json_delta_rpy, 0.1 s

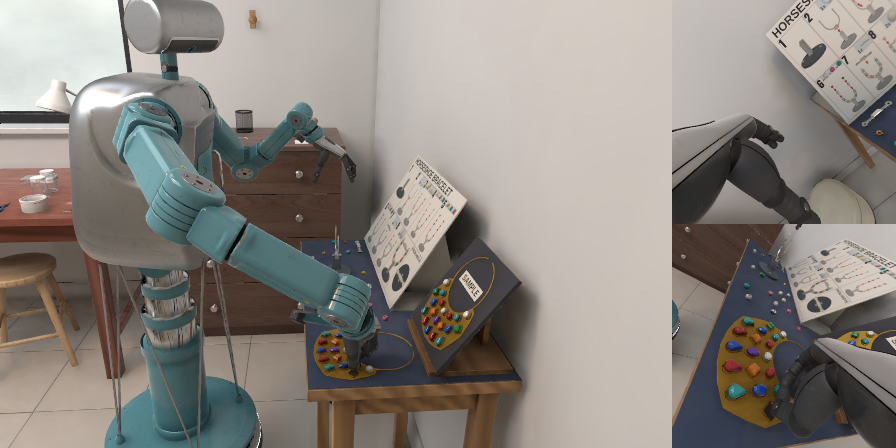R 474 -463 6, 1 0 -100, 52 86 1, 0, tips 17 40 105, 19 53 106, 6 44 74. L 478 280 158, 0 0 -100, -100 0 0, 96, tips 15 12 123, 21 -106 124, 4 -106 125. Base. Camera 360 -1212 581, 8 93 -36, 100 -8 2

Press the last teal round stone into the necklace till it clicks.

{"right": {"position": {"x": 0.3, "y": 0.4, "z": 3.8}, "thumb": {"thumb_x": -0.2, "thumb_y": -4.4, "thumb_z": 0.5}, "index": {"index_x": -0.7, "index_y": 4.9, "index_z": -0.4}}}
